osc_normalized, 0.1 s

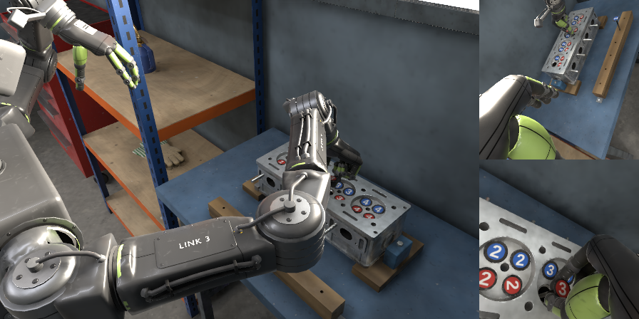R 625 -190 137, -18 -4 -98, 95 -26 -17, 0, tips 16 34 124, 17 52 125, 7 45 64, -10 42 58, -22 41 52. L 294 189 372, -1 -1 -100, -77 63 0, 96, tips 15 12 123, 21 -106 124, 4 -106 125, -13 -107 122, -28 -104 102. Base. Camera 75 -607 718, 46 66 -60, 79 -61 -6

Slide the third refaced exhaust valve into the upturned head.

[-0.003, 0.004, -0.002, 0.000, 0.000, 0.000, 1.00, 0.000, 0.000, 0.000, 0.000, 0.000, 0.000, 0.000, 0.000, 0.000, 0.000, 0.000, 0.000, 0.000, 0.000, 0.000, 0.000, 0.000, 0.000, 0.000, 0.000, 0.000, -1.00, 0.000, 0.000, 0.000, 0.000, 0.000, 0.000, 0.000, 0.000, 0.000, 0.000, 0.000, 0.000, 0.000, 0.000, 0.000, 0.000, 0.000, 0.000]
